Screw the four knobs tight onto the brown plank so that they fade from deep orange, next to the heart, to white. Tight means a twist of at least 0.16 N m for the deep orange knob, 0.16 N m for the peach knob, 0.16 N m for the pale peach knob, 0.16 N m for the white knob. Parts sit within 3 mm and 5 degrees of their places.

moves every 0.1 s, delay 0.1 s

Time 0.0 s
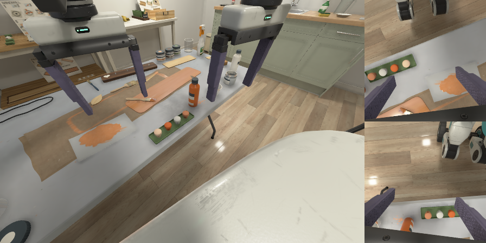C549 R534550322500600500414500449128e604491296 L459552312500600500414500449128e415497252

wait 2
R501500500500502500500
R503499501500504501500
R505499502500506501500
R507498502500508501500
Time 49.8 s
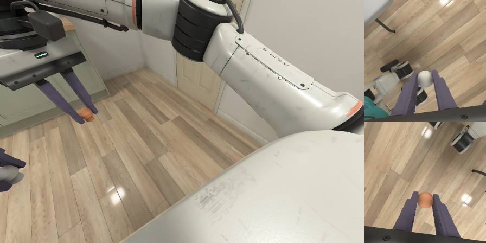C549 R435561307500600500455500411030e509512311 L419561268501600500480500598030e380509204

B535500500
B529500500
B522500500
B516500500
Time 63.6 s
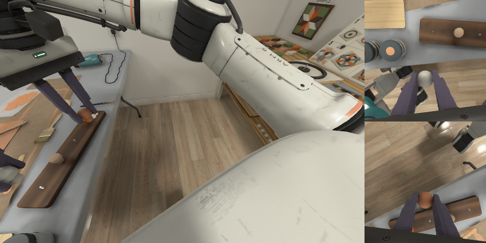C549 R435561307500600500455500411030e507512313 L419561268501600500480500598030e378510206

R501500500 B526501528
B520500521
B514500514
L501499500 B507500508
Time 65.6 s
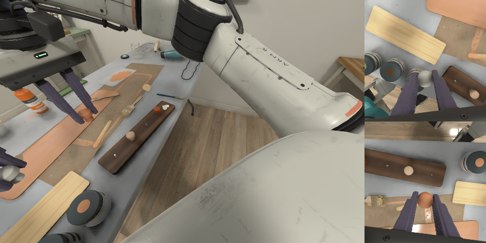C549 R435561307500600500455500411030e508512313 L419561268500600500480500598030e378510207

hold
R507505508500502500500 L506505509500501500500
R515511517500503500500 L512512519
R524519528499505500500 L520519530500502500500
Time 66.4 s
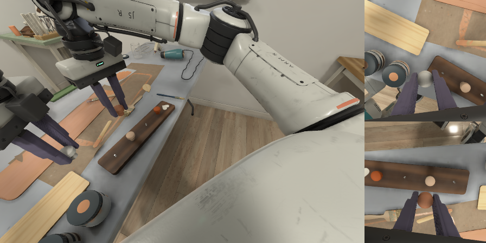C549 R450572325499600500445500416030e522518324 L431572287500600498486502599030e384511226

R529527533500507499500 L523528536502503500500
R517526520500505500500 L514527522501502500500
R506523507500504500500 L505523508501502500500
R501513500 L500513501
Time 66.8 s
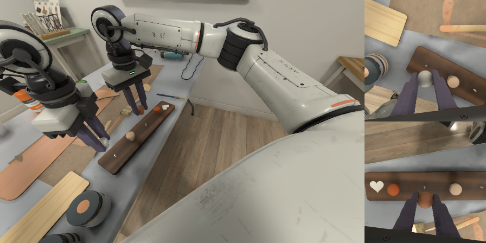C549 R460584336500600499438499422030e534525330 L439584299500600499490501599030e392515241

R500504500
L500500500
hold
hold
R500511499501500500500 L500511500
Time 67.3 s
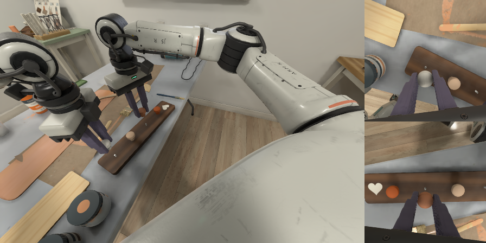C549 R460586336500600499437500423030e535527330 L440586299500600500491500600030e392517242

R500523499 L500523500
R500528500 L500528500
R500524500 L499524501
R501514500 L500514500
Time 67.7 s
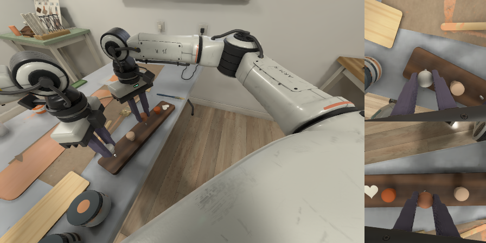C549 R460594336500600500437500423030e535531331 L440594299500600500491500600030e391521242

R500504500 Le500500500
hold
hold
R500502500 L500501500
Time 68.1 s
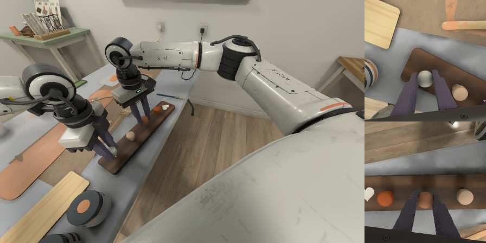C549 R460598336500600500437500423030e536533331 L439598300500600500491500600030e391522243

R501503500 L499502500
R501504500 L499503501
R500503500 L500503500
R500503500 L501503500
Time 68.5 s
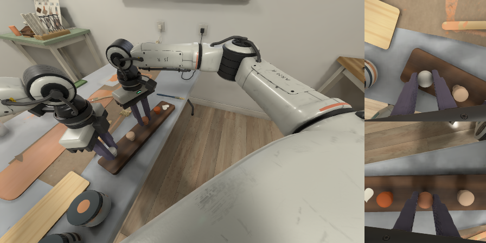C549 R461599336500600500437500423030e536533331 L439599300500600500491500600030e391522243

R500504500 L500504500
R500505500 L500505500
R500506500 L500505500
R500503500 L500503500
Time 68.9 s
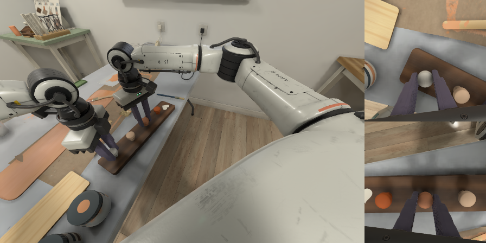C549 R461600336500600501437500423030e536534331 L439601300500600500491500600030e391523243

hold
hold
hold
R500501500500504500500
R500501500500524500500
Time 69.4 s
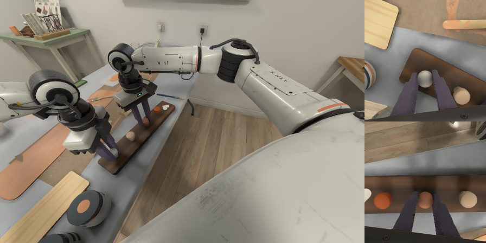C549 R460601336500600500437500423030e536534331 L439601300500600500491500600030e391523243

R500500500500545500500
R500500500500554500500
R500500500500556500500
R500500499500556501500
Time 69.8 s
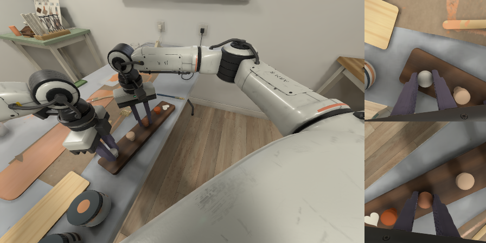C549 R461601336500600500405500468030e535534331 L439601300500600500491500600030e391523243

R500500499500556501500e501496500 Le500500500
R500500499500556501500
R499500500500556501500
R499500500500556501500
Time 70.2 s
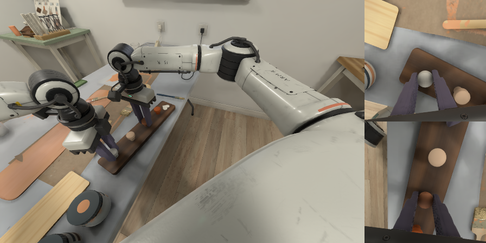C549 R461601336500600500413500550030e536533331 L439601300500600500491500600030e391523243

R499500500500556501500
R499500500500556501500
R499500500500556501500
R499500500500557501500
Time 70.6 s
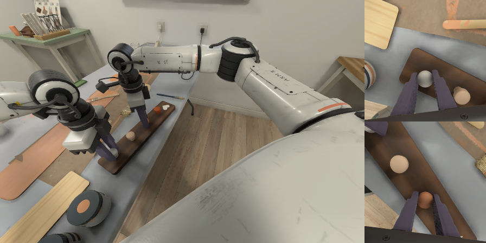C549 R461601336500600500480500598030e535533331 L439601300500600500491500600030e391523243

R499500500501557501500
R499500500501556500500
R499500500500556500500
R499500500500556500500
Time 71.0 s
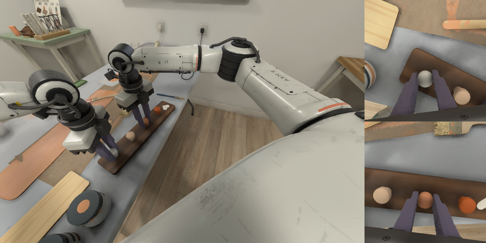C549 R461601336500600500560500580030e536533331 L439601300500600500491500600030e391523243

R500500500500556500500
R500501500500556500500e501497500
R500501500500557500500
R500501500500557500500
